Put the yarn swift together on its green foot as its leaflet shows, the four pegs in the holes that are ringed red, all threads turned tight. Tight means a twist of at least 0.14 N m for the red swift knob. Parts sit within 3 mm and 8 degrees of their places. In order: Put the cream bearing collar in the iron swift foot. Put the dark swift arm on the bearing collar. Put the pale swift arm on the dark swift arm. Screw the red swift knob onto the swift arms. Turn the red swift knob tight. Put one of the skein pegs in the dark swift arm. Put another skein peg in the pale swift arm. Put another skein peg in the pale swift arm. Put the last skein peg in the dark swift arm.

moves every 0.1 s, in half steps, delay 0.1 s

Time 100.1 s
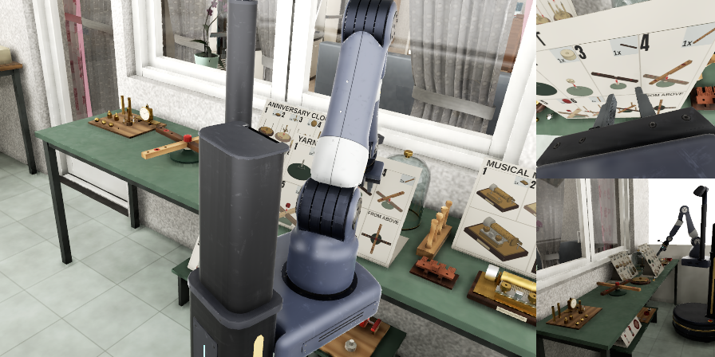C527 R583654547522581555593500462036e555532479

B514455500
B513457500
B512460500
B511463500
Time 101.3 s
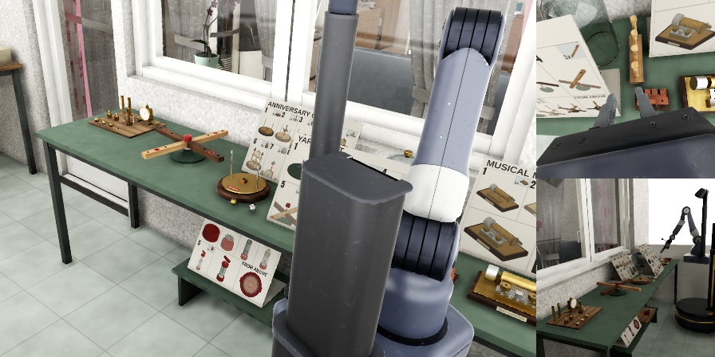C527 R620654520522581555593500462036e592532453

B501496500
hold
hold
hold
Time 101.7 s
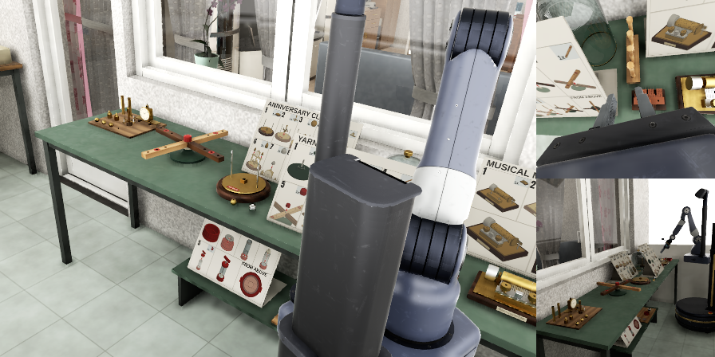C527 R621654519522581555593500462036e594532452

hold
R510518510500502500500
R521538521499502502500
R535558537497504500500
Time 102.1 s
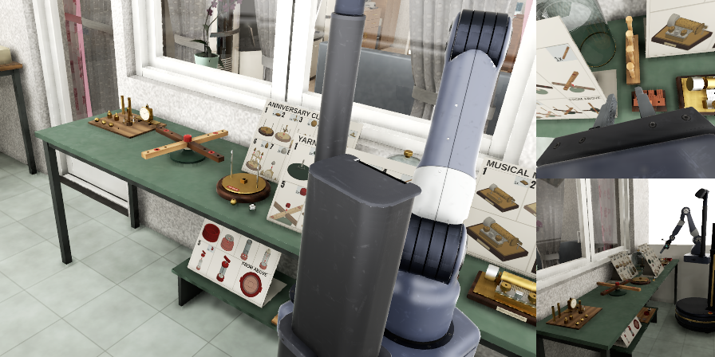C527 R623656521523581554592500461036e595533454

R543568546498506499500
R535560540500504500500
R525542524
R514520511
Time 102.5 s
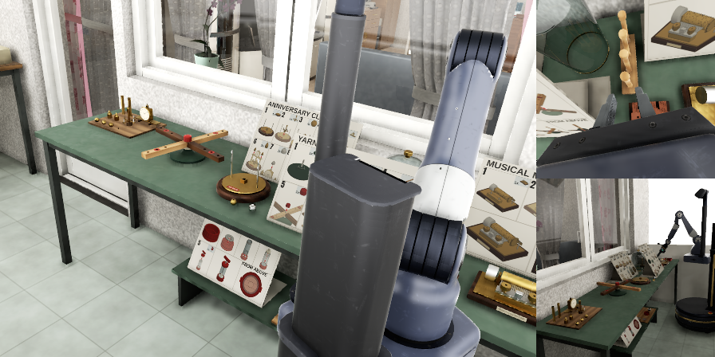C527 R630669530524581553591500459036e603543469

hold
hold
R500500497500502500500
hold
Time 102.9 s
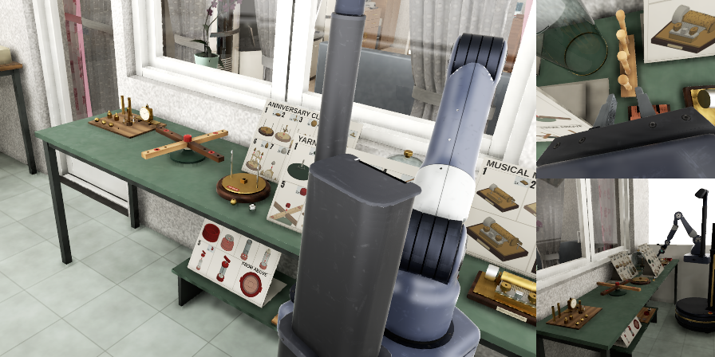C527 R632670530524581553591500459036e605545471

hold
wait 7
R506520509
R511542521
R517558533
